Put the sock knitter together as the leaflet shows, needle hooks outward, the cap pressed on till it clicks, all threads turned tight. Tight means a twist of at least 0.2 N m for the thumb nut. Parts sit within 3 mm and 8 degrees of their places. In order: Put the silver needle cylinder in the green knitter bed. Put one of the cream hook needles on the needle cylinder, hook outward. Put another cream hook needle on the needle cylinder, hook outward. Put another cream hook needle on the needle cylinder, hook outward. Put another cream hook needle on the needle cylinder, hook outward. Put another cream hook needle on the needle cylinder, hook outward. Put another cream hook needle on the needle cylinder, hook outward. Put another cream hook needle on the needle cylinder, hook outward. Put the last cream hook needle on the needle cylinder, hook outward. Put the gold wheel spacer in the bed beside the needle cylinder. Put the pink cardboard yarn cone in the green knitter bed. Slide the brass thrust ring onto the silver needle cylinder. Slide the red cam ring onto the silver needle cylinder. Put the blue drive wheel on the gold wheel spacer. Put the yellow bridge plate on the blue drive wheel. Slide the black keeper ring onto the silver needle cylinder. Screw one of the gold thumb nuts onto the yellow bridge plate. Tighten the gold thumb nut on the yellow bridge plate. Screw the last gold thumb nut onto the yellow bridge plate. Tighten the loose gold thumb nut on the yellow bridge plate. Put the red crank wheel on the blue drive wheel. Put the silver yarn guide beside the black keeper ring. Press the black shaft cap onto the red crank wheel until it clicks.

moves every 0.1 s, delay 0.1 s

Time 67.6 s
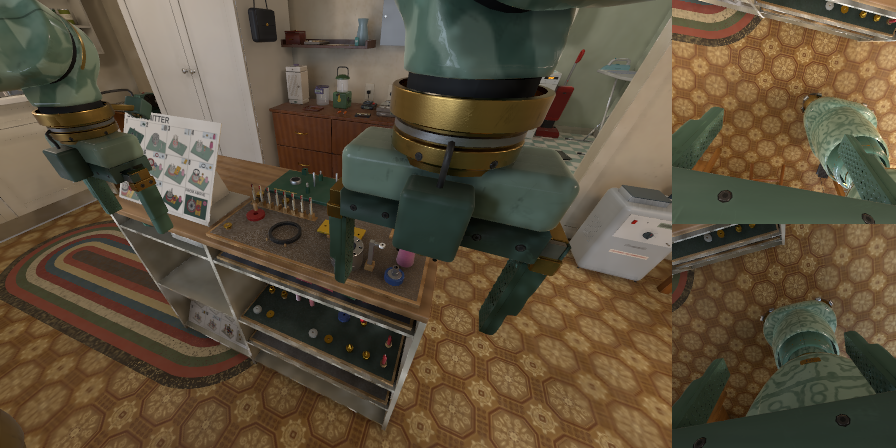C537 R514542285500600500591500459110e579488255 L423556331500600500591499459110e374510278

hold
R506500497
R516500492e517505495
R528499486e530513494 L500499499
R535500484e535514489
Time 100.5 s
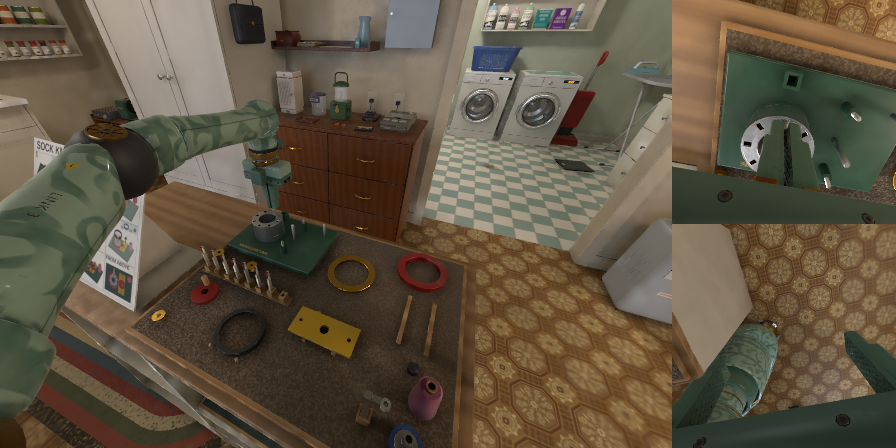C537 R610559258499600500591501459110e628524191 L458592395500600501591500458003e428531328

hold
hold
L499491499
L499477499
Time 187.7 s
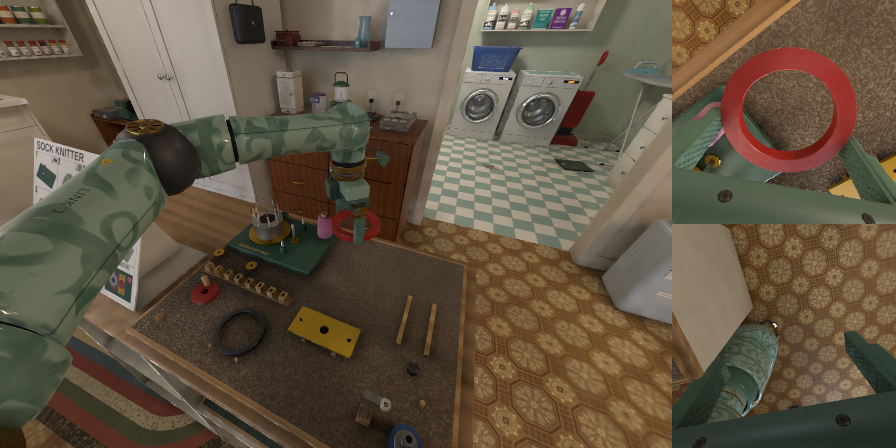C537 R610559258499600500591501459110e628524191 L505586367505600501529500404109e439529330

L451491516500505499500
L451493517500505499500
L451496517500505499500e471501493
L451498516501505499500e473501493
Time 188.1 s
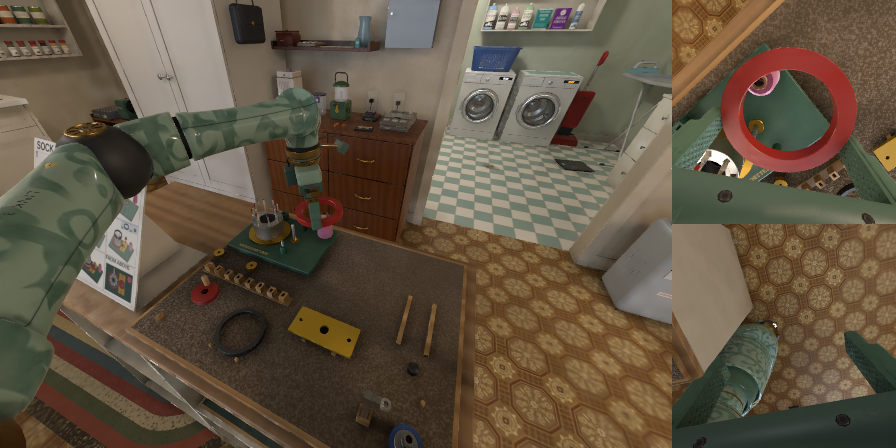C537 R610559258499600500591501459110e628524191 L480582376507600500520499402109e421530327

L452498516501505499500
L453499515501505499500
L456500514501504500500
L464501512500503500500
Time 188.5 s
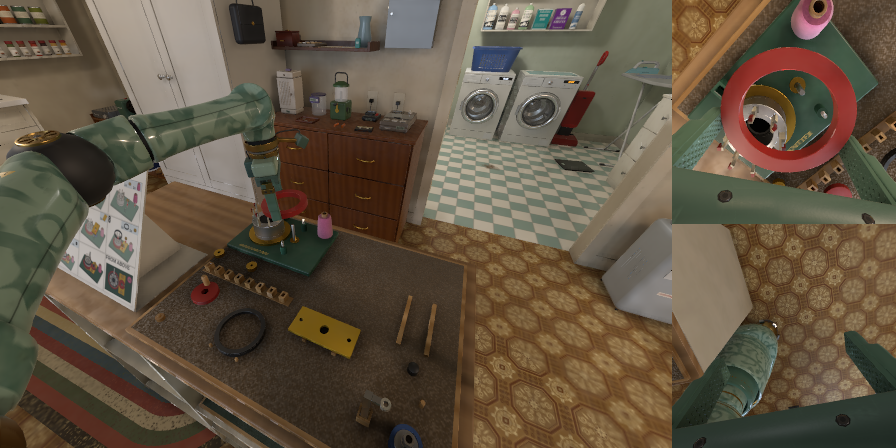C537 R610559258499600500591501459110e628524191 L459582383509600501512500401109e411532324

L476502508500502500500
L487502504501501500500
L495501501
hold
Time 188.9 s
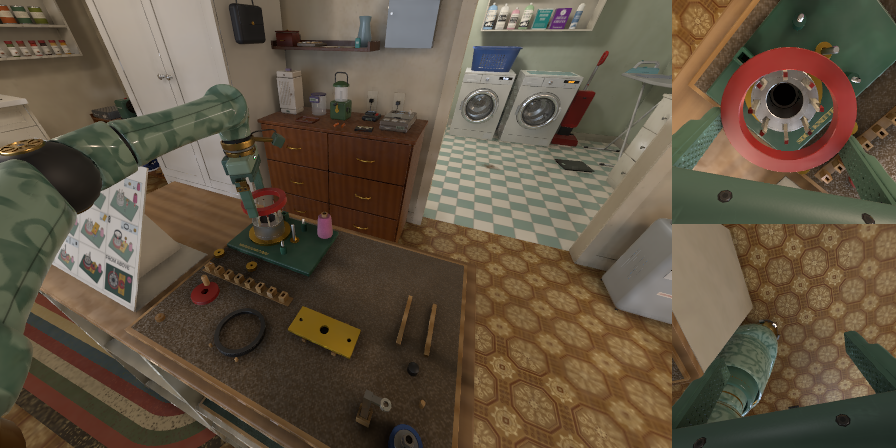C537 R610559258499600500591501459110e628524191 L450583387509600501510500400109e410534323

hold
hold
hold
L500506500
L500513500
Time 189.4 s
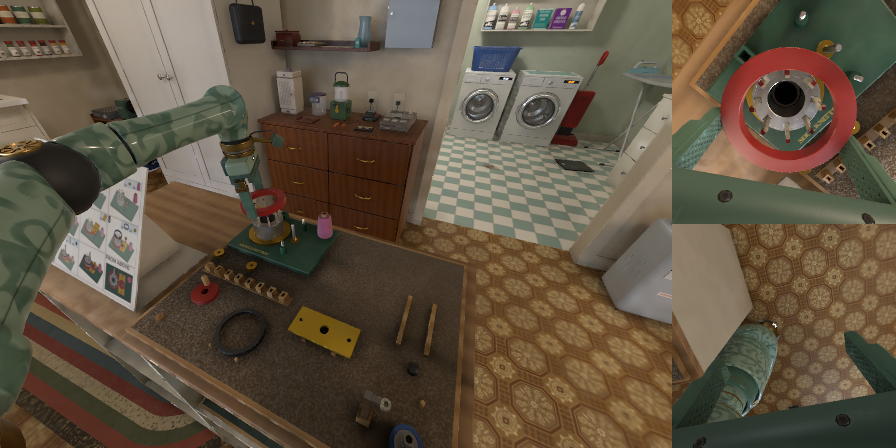C537 R610559258499600500591501459110e628524191 L450585387509600501510500400109e409534323

L500517500
L500517499
L500513499
L500509499500501500500
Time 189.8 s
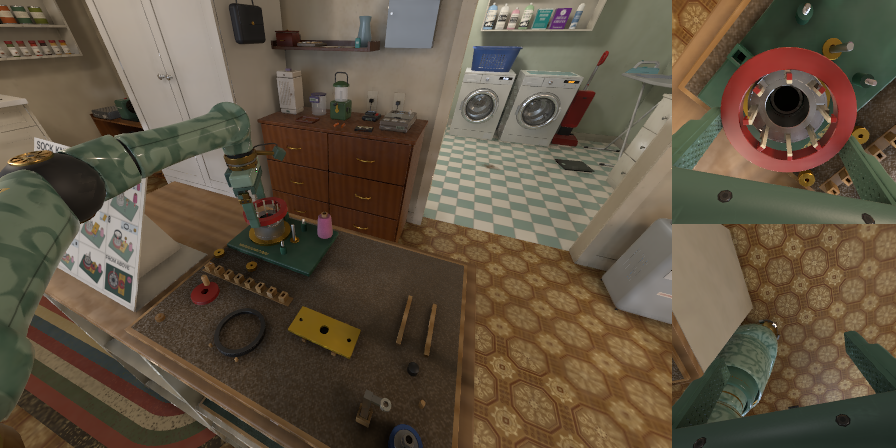C537 R610559258499600500591501459110e628524191 L450592387509600501510500400109e409538323

hold
L500500500
hold
hold
L499500499
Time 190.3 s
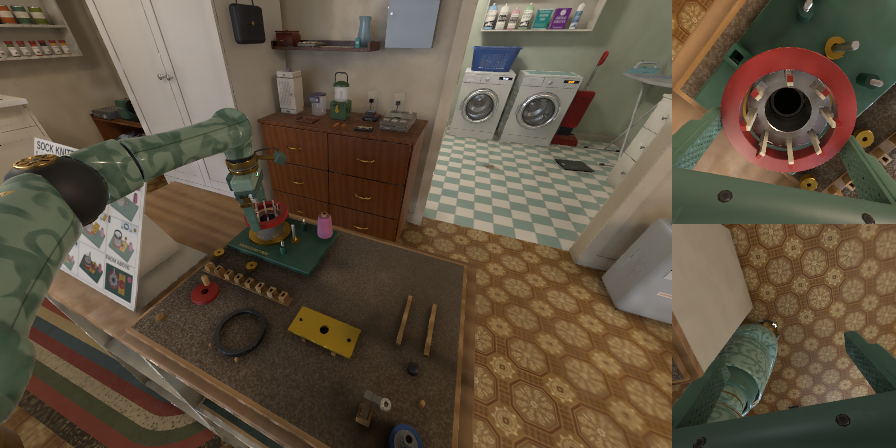C537 R610559258499600500591501459110e628524191 L450594387509600501509500400109e409538323

L499502499
L500502500
L501501500
L501500499
